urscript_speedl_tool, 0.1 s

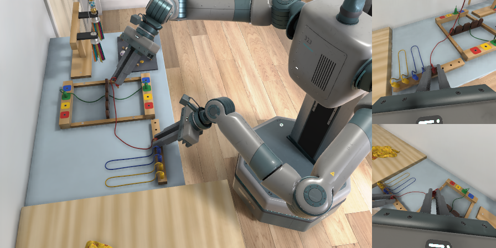R -220 788 833, -54 66 -53, -70 0 72, 12. L -86 923 685, -73 68 8, 10 0 99, 19. Base. Camera 1723, 0 77 63, 100 -1 0

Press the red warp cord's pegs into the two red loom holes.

speedl(in_tool([0.000, 0.000, 0.000, 0.00, 0.00, 0.00]), a=5) # right
rq_move(255) # right
speedl(in_tool([0.001, -0.001, -0.006, 0.00, 0.00, 0.00]), a=5) # left
rq_move(255) # left
set_base([0.000, 0.000, 0.00])
